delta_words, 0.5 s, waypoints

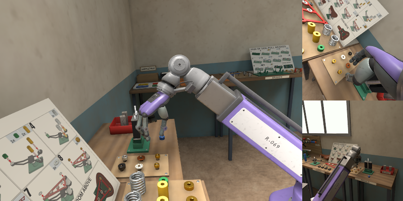R -15 265 565, 0 100 1, -92 0 -38, 35, tips 15 22 122, 24 73 123, 6 72 123, -9 31 79, -18 32 70. Base. Camera 1181, -2 26 97, 100 9 0

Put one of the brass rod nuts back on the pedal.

R right 5 down 69 near 5 tipnear 1 ccw 4 close 1t499499500i500499500m500500500r500500499l501500500 B500500500
